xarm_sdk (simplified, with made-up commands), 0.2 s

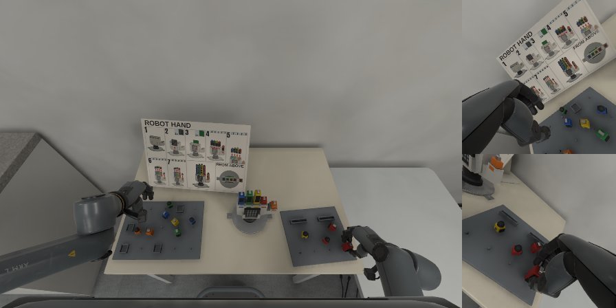R 301 -410 52, -1 1 -100, 99 10 -1, 22, tips 17 28 124, 25 66 125, 6 66 125, -13 40 67. L 397 277 179, 0 0 -100, -100 1 0, 33, tips 17 -22 124, 26 -72 125, 6 -72 125, -13 -40 67. Base. Head 0 53. Camera 125 0 801, 61 0 -79, 0 -100 0
right.set_servo_cartesian([300.9, -410.1, 51.7, -179.2, -0.5, 95.7])
right.set_gripper_position(194)
right.move_thumb(17.0, 27.8, 123.8)
right.move_index(25.3, 66.4, 124.6)
right.move_middle(5.6, 65.9, 124.6)
right.move_ring(-13.1, 39.8, 66.8)
left.set_servo_cartesian([397.3, 276.5, 179.0, 179.9, -0.2, -90.3])
left.set_gripper_position(293)
left.move_thumb(16.6, -21.9, 123.9)
left.move_index(25.8, -71.5, 124.7)
left.move_middle(5.6, -71.6, 124.9)
left.move_ring(-13.1, -40.4, 66.7)
base.move(0.0, 0.0, 0.0)
head.move(0.0, 52.6)

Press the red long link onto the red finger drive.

right.set_servo_cartesian([300.9, -410.1, 53.6, -179.2, -0.5, 95.7])
right.set_gripper_position(35)
right.move_thumb(18.0, 40.8, 120.8)
right.move_index(25.3, 61.5, 123.6)
right.move_middle(5.6, 60.9, 122.6)
right.move_ring(-13.1, 39.9, 63.9)
left.set_servo_cartesian([397.3, 276.4, 179.0, 179.9, -0.2, -90.3])
left.set_gripper_position(296)
left.move_index(25.3, -71.0, 124.7)
left.move_middle(5.6, -71.6, 124.8)
left.move_ring(-13.1, -40.4, 66.8)
base.move(0.0, 0.1, 0.0)
